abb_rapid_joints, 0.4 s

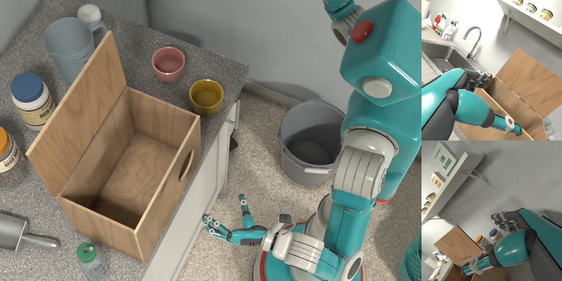R joints 39 33 13 105 86 -63 69, 390 -176 383, 18 97 13, 98 -18 -2, 63, tips 10 -8 81, 14 69 82, 3 70 83, -8 70 80, -19 69 68. L joints -9 21 76 143 79 -71 75, 231 315 317, 83 -56 -2, -56 -83 2, 63, tips 10 8 81, 14 -69 82, 3 -70 83, -8 -70 80, -19 -69 68. Torso joints 485. Camera 90 702 1374, 19 -42 -89, -91 -42 1
T_ROB_R: MoveAbsJ [38.8,33.4,13.1,105.1,86.1,-62.8,68.5], vmax, fine, tool0;
T_ROB_R: g_MoveTo 63.4;
T_ROB_R: Set_thumb [9.8,-7.6,81.3];
T_ROB_R: Set_index [13.9,69.4,82.1];
T_ROB_R: Set_middle [2.6,69.8,82.7];
T_ROB_R: Set_ring [-8.3,70.1,80.3];
T_ROB_R: Set_little [-18.6,68.6,67.6];
T_ROB_L: MoveAbsJ [-9.5,20.8,75.7,142.7,78.5,-70.9,75.1], vmax, fine, tool0;
T_ROB_L: g_MoveTo 63.4;
T_ROB_L: Set_thumb [9.9,7.6,81.3];
T_ROB_L: Set_index [13.9,-69.4,82.1];
T_ROB_L: Set_middle [2.6,-69.7,82.7];
T_ROB_L: Set_ring [-8.3,-70.2,80.2];
T_ROB_L: Set_little [-18.6,-68.6,67.6];
Set_torso [484.9];

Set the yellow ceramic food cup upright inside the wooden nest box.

T_ROB_R: MoveAbsJ [39.0,33.5,13.1,105.2,86.1,-62.9,68.7], vmax, fine, tool0;
T_ROB_L: MoveAbsJ [-9.1,21.1,73.0,142.5,77.5,-70.1,72.8], vmax, fine, tool0;
T_ROB_L: g_MoveTo 56.3;
T_ROB_L: Set_thumb [9.9,-2.4,82.4];
T_ROB_L: Set_index [13.9,-59.4,83.1];
T_ROB_L: Set_middle [2.6,-58.7,82.7];
T_ROB_L: Set_ring [-8.3,-59.2,80.2];
T_ROB_L: Set_little [-18.6,-60.6,71.6];
